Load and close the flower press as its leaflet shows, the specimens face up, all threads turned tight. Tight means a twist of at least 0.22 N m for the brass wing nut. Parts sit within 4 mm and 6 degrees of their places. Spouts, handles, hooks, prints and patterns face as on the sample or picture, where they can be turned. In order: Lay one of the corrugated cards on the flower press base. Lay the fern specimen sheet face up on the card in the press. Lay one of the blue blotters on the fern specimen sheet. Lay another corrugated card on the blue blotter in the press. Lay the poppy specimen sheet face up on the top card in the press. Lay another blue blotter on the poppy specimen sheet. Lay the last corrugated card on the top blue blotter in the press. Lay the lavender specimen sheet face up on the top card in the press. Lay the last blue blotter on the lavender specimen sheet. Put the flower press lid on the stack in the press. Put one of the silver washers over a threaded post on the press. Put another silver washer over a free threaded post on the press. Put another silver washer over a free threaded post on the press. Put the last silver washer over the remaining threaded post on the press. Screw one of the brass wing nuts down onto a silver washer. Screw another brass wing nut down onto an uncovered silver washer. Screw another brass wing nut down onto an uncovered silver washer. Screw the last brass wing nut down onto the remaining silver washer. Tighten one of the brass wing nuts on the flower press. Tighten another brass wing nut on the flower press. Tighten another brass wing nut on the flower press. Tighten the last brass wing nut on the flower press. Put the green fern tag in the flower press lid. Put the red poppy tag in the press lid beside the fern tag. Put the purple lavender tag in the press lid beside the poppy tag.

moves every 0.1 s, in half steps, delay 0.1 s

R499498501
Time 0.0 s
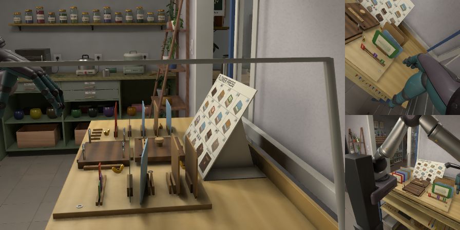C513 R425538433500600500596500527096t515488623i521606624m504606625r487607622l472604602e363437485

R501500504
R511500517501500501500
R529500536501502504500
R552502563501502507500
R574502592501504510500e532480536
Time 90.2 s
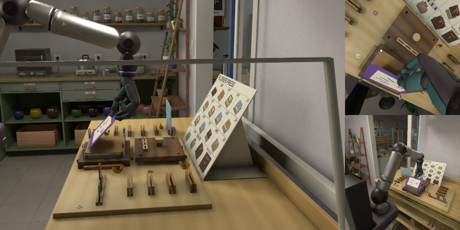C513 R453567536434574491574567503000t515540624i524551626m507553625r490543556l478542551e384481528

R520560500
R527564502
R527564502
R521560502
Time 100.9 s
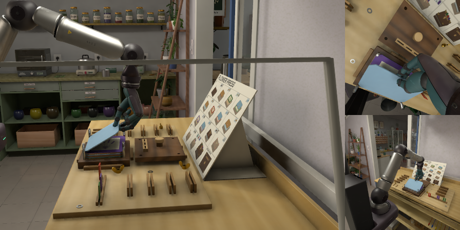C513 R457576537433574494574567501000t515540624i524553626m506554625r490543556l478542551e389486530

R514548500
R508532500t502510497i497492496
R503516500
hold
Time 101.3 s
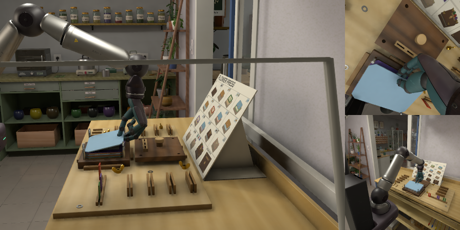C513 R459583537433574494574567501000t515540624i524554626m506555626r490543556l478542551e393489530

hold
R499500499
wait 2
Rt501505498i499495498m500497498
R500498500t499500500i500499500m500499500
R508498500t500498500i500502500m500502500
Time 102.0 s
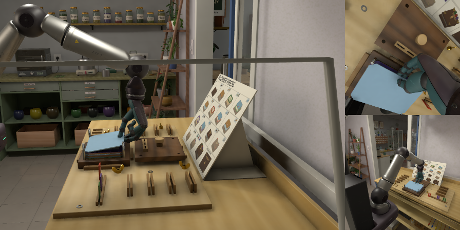C513 R459583537433574494574567501001t515539624i524556626m507556626r490543556l478542551e393489530

R517494500t500496500i500504500m500504500
R520478500500500492500t500493500i500509500m500507499r500499502l500499501
R517456500502498482500t500493500i500506499r500498504l501497503
R508430500502496470500t500496500i500503499m500502499r500499503l500499504
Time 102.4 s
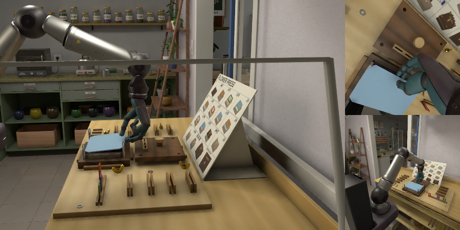C513 R462581537436576494577564501014t515533624i524563626m507562626r490542558l478540552e393489530

R503418500504496463500i500499499r500499506l501499503
R499434499503498472500l501500505
Rt500500501r500499505
R499486499r500500502l500500504
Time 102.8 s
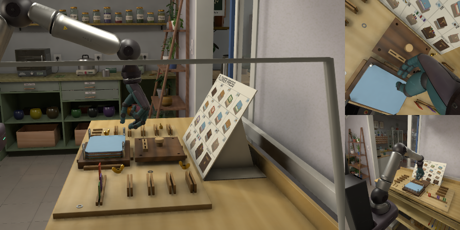C513 R463570537449586494586551504015t515531624i524562625m507562625r490540564l479539558e383481529

Rr500500502l500500502
hold
hold
R504500499499508496500t500488500i500512500m500512500
R510504499500518492500t500479500i500521500m500521500
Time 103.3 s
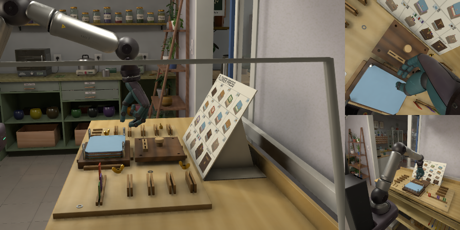C513 R464570538450586495586551504016t515531625i524562625m507563625r490540566l478539560e383481529

R523510501499536484500
R533514499498554477500
R542516501495572472500
R548520504492582469500
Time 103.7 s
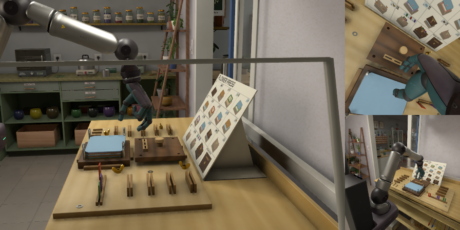C513 R468572538457590504589543484056t515511625i524583625m507583625r490540566l478539560e382481533

R552522505488588467500
R555522506482590467500
R556522507478590468500
R556522510475590471500
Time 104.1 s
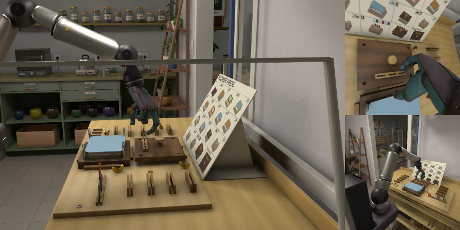C513 R478576540479597513576525440057t515510625i524583625m507583625r490540566l478539560e385485546

R552520511474586475500
R546518511475578480500
R537514509478560485500
R527510505483542491500
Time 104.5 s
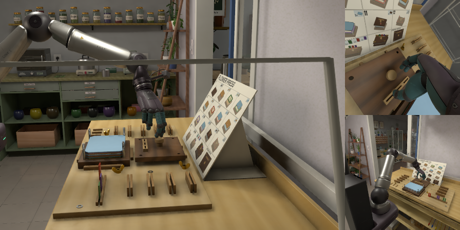C513 R487580541496600505542506409057t515510625i524583625m507583625r490540566l478539560e391499560

R513506502490524496500
hold
R500500497499504499500
hold
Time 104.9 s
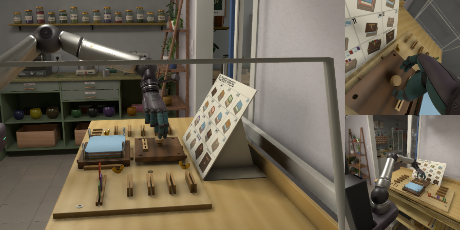C513 R490581542500600500529500404057t515510625i524583625m507583625r490540566l478539560e394504563

hold
hold
R497518497t500505500i500495500m500495500
R497534497
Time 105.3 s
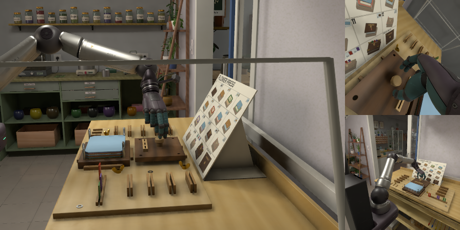C513 R490581542500600499528499404055t515511625i524582625m507582625r490540566l478539560e394504563

R497538497t500505500i500495500m500495500
R499526499t500504500i500495500m500495500
R497514497t500504500i500495500m500495500
Rt500504500i500495500m500495500
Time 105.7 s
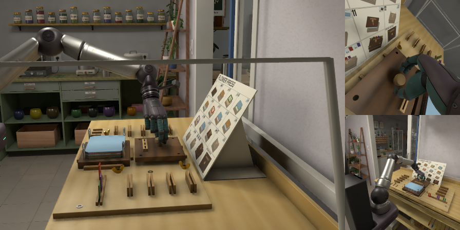C513 R490587542500600499529500404042t515517625i524575625m507575625r490540566l478539560e395506564

Rt500504500i500495500m500495500
Rt500505500i500495500m500495500
Rt500505500i500495500m500495500
Rt500506500i500495500m500495500
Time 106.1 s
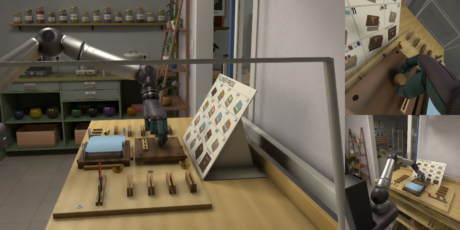C513 R490587542500600499529500404031t515522625i524569625m507569625r490540566l478539560e395506564

Rt500506499i500495500m500495500
Rt500506500i500495500m500495500
R499498499t501508498i499497499m499497499
Rt502521494i498491497m499491496r500500497l501500498
Rt503533487i498485495m499486493
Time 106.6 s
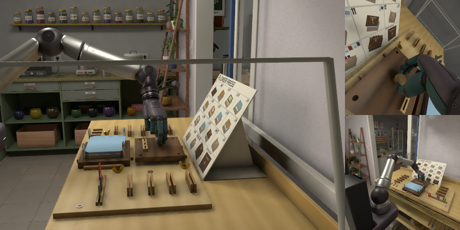C513 R490587542500600499529500404024t515526625i524566625m506566625r490540565l479539559e395506564

Rt504535485i498483494m499484492r500500497l501500497
Rt504535486i498482494m499483493r500500497
R500496497l501500498
R503490494500498500500r500500497l500500498
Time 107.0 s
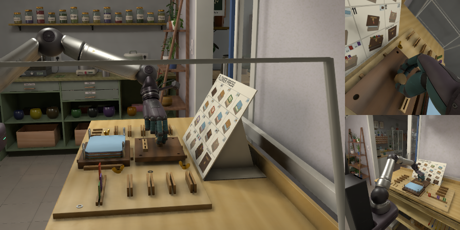C513 R490587542500600499529499404021t515528624i525564625m505566625r490540562l479539556e395506564

R507482490500494500500m501482492l500500498
R510468488500480500500i496484494r500501497l500500498
R510452488500460500500
R506434489500440500500r500501497l500501498
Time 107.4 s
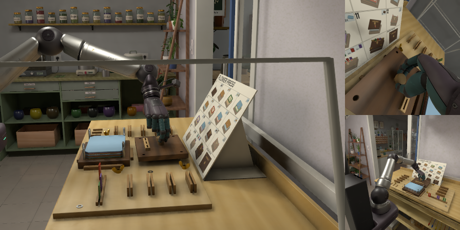C513 R492584540499600499538500407022t515528624i525564625m507566625r490541559l479539554e394503562

R502420493501420499500
R499414496501406499500
R494412497500398497500r500501499l500501499
R486422497499396499500
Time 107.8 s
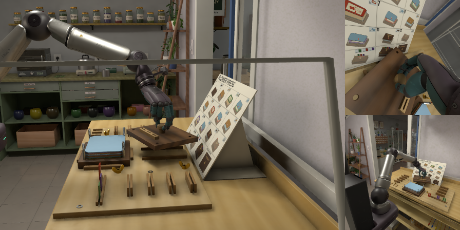C513 R492571540500600500577500436022t515528624i524564625m507566625r490541557l478541552e386488552

R475436497499396499500
R458456496500396500500
R441474493501396499500
R429488493501396499500
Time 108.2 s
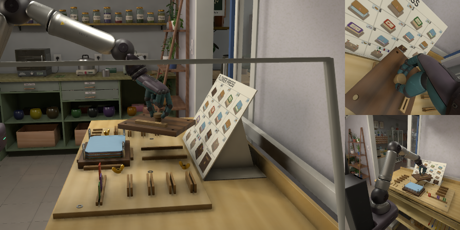C513 R487564539499600500599501489022t515528624i524564625m507566625r490542556l478541551e377477532

R421496493500396497500
R420500494501396499500e468498348
R420500494501394499500
R420498494504394499500
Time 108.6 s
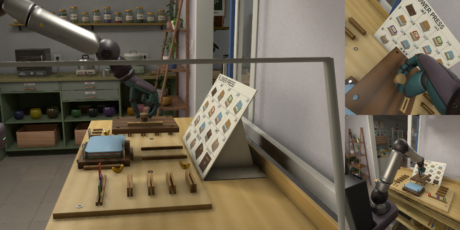C513 R474564538500600499589501546022t515528624i524564625m507566625r490542556l478541551e372475509

R418500492504394499500t505535485r499501499
R417500494506394500500
R417502494504394502500
R417502494504394502500
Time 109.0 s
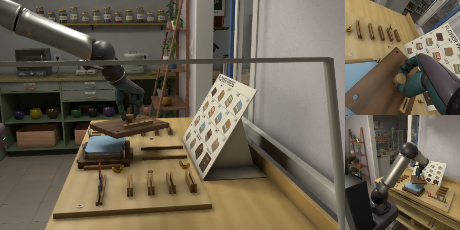C513 R461565537501600499548500588022t515528624i524564625m507566625r489543556l478541551e371480492

R418504492501394501500
R422506494503400503500
R429508493503410503500
R442510494501428504500
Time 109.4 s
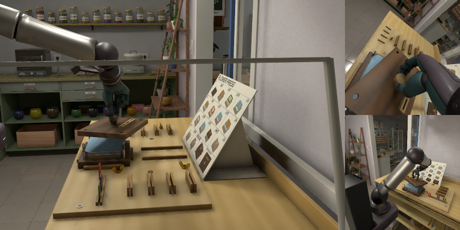C513 R449566535501600500494500600022t515528624i524564625m507566625r489543556l478541551e374486484

R458510496500450503500
R473508498500470503500
hold
R493500501501494501500
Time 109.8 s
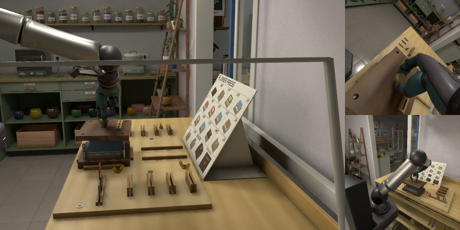C513 R444568535500600500471500596022t515528624i524564625m507566625r489543556l478541551e376488483

hold
hold
hold
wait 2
R496496501
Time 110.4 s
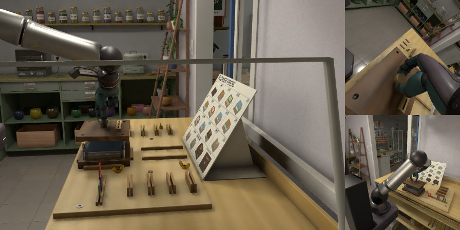C513 R444568535500600501471499596022t515528624i524564625m507566625r489543556l478541551e376489482

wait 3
R497498500t506534485i497483494
R499502499501498499500
R497506497504496496500
R497510497
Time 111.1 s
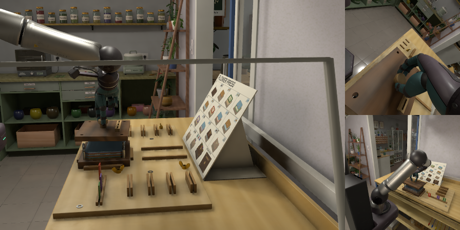C513 R444569535500600501470499595022t517528624i525564625m507565625r489543556l478541551e376489482

R497510497502496496500t503534486
R499512499
R497512500
R497512500500500500500
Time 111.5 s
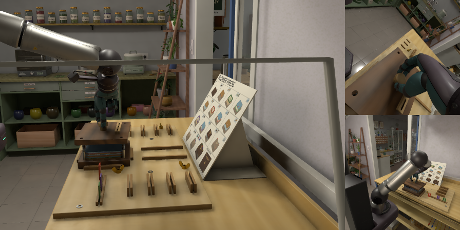C513 R444571535502600503468498595022t517528624i525564625m507565625r489543556l478541551e377490481

R497496500
hold
hold
hold
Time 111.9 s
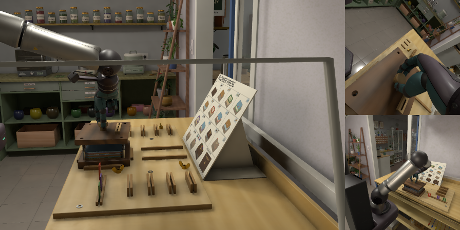C513 R444571535502600503468498595022t517528624i525564625m507565625r489543556l478541551e377490481

hold
Rt502534486
R497494500
R497486500
R497482500
hold
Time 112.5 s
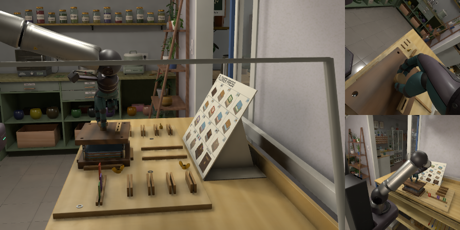C513 R443570535502600503468498595022t517528624i525564625m507565625r489543556l478541551e376489481

hold
R500496500
hold
hold
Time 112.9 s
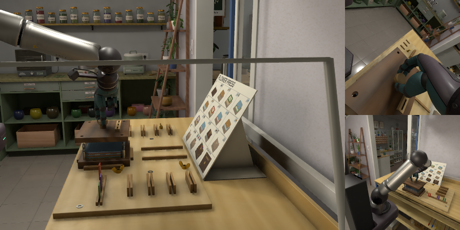C513 R444569535502600503468498595022t517528624i525564625m507565625r489543556l478541551e376489482

hold
R497500500500496500500
R499504499500492500500
R499508499
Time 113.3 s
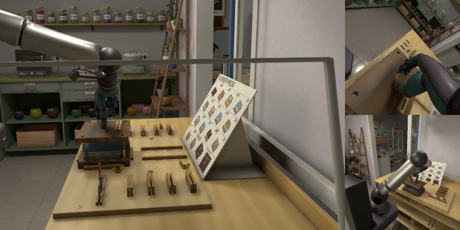C513 R444569535501600503467498594022t517528624i525564625m507565625r489543556l478541551e377490481

R499510499
R497510500t501534486
R496510501
R497512500
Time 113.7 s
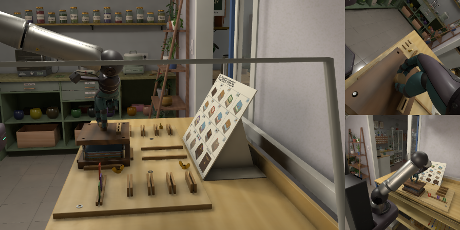C513 R444571535501600503465498594022t516528624i525564625m507566625r489543556l478541551e378491481

R497512500
R499512501
R497512500
R497512500
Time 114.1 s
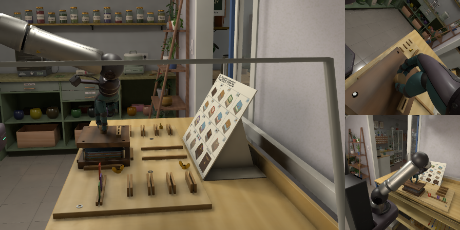C513 R444574535501600503465498594022t516528624i525564625m507566625r489543556l478541551e379492481

R499512499
R500512500
R500512500
R497512500
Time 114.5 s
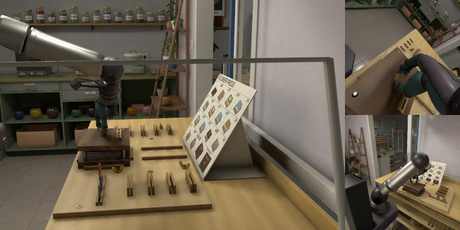C513 R444576535501600503465498594022t516528624i525564625m507566625r489543556l478541551e380493480

R497510500
R497506500
hold
R497496500
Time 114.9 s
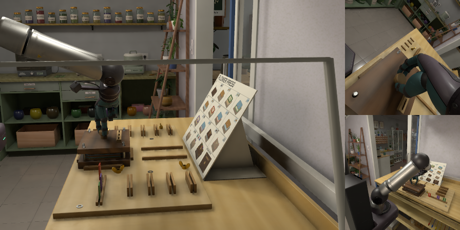C513 R444578535501600503465498594022t516528624i525564625m507566625r489543556l478541551e380493480

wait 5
R500496500t501529489i497485494m499484492
R500494500t500512497i498494498m499493497
R500486500t500499500i500501500m500501500
R497476500t500497500i500503500m500503500
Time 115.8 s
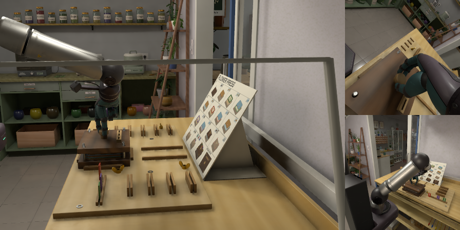C513 R444577535501600503465498594024t516526625i525565625m507566626r489543556l478541551e380493480

R497462500t500496500i500505500m501505500
R497456500t500489500i500512500m500511500r500499504l500500502
R497466500t499491500i499509500m500508500l501498505
R499480501t499495500r500498507l500499504
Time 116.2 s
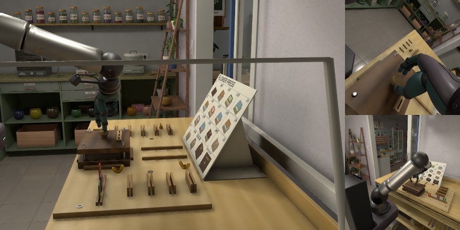C513 R444571535502600503465498594043t516518625i525576625m507576626r490542559l478541553e378491481

hold
Rm499500500r500501503l501499503
R497498500r500500502
Rr500500502l501499503
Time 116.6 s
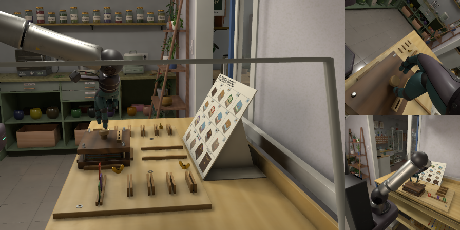C513 R444570535501600503465498594044t515517625i524576625m506577626r490541564l479539558e378491481

hold
Rr500500501
R497498500
Re497508503
R497496500e494516506
Re490524507
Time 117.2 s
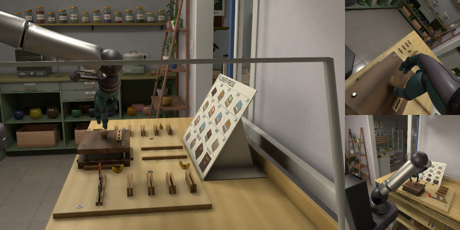C513 R444570535501600503465498594044t515517625i524576625m506577626r490541566l479539559e377491482

Re488530508
Re488534508
Re490536510
Re490536510
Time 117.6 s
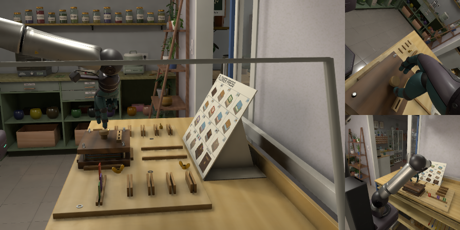C513 R444570535501600503465498594044t515517625i524577625m506577626r490541566l479539559e375496483

R500500500e491532508
Re494530508
hold
R497500500
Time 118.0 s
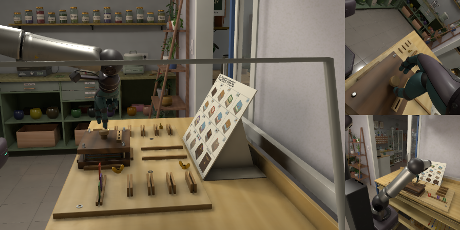C513 R444570535501600503465498594044t515517625i524577625m506577626r490541566l479539559e374501484

hold
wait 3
Rt500499500i499502501m500499499
Rt500493501i498510502m499487493
Rt500482501i495520501m499472476
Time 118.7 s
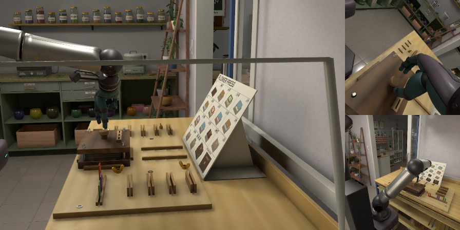C513 R444570535501600503465498594045t515516625i523578626m506575625r490541566l479539559e374501484

Rt500476499i494524498m500472462
Rt500479497i494518496m500483461
Ri496509497m500496477
Rm501497491
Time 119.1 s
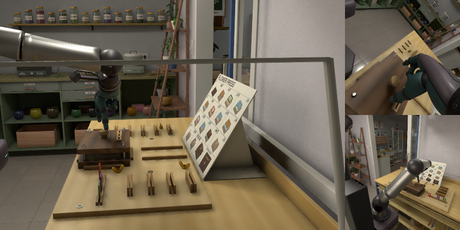C513 R444570535501600503465498594067t515491624i517603625m506545582r490541566l479539559e374501484

Ri499503499m501499495
hold
hold
hold
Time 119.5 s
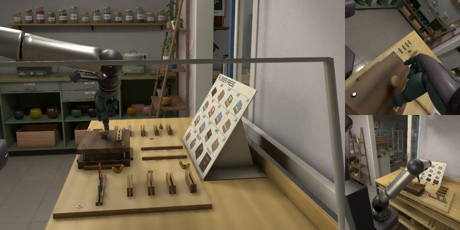C513 R444570535501600503465498594071t515488623i515605624m506544575r490541566l479539559e374501484

hold
Rt500502501i500499501
R497500506499510499500t500517502i500489502
R495500513497522500500
R491502525496546498500i500485500
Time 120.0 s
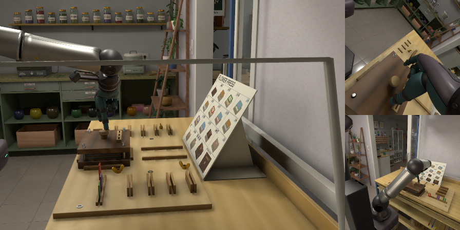C513 R444570535502600502469499595053t515501625i515596626m507544574r490541566l479539559e372500485

R486504538494566500500t500508499i500489500
R483504549493584501500t500509500i500489500
R482504553493596501500t500506499
R482506556493602501500t501520498i501480498m500500497r500500498l500501499
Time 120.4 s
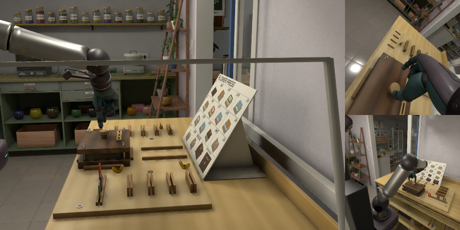C513 R441571542501600497511503599037t515511625i515583626m507544574r490541566l479539559e361491493

R482506556491606503500t500503500i500495500m499500500r500499500l501500500
R483508558493606504500t501520496i501481496m500500498r500500499l501500499
R485510556493604504500t500492501i499508501m500500502r500500501l500500501
R485512551496596504500m500500501r500500501l500500501
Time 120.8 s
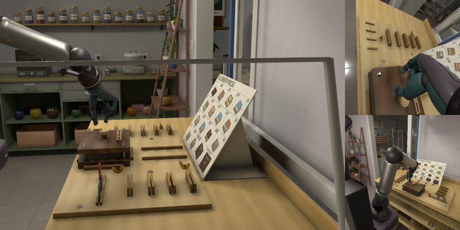C513 R438573552495600493565509576015t516526623i516568624m506544573r490540565l479539559e349482510

R486514546497590503500
R486518544498584504500i500504500
R488524542498580504500
R488528542498580504500
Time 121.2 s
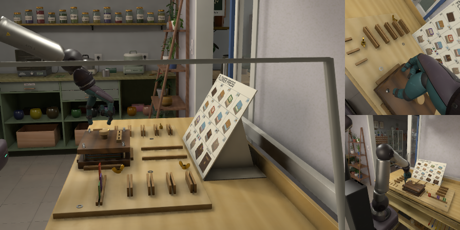C513 R436576559488599495592513536033t515513625i515580626m506544574r490540566l479539560e345481520

R489532544500582506500
R489534544500586506500e540512525
R488538545503592506500e553516527
R486540546503598506500
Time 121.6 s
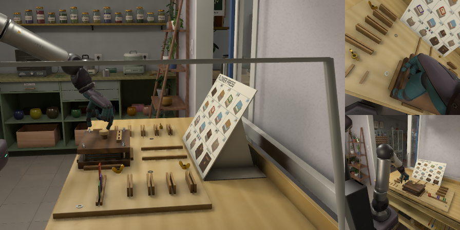C513 R434582567483599501598517491033t515513625i515580626m506544574r490540566l479539560e350482524

R485544548503598506500
R486544544501588504500
R488542534501572504500
R491532522501548501500
